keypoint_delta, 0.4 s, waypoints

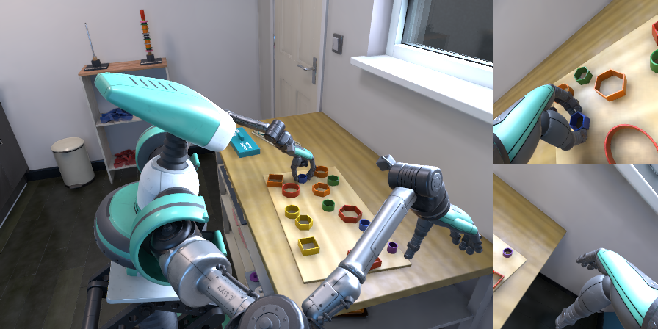R 359 502 505, 0 100 0, 97 0 25, 96, tips 15 -12 123, 21 106 124, 4 106 125, -13 107 122, -28 104 102. L 177 666 1054, 0 100 -1, -96 0 -28, 30, tips 15 -22 125, 24 -67 126, 6 -67 126, -10 -40 66, -21 -39 60. Base. Camera 696, -2 50 87, 100 5 0

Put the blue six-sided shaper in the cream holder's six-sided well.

R500500500 L500491501515500504487500495t500496499i500502499m500499499r500500499l500500499 B500500500
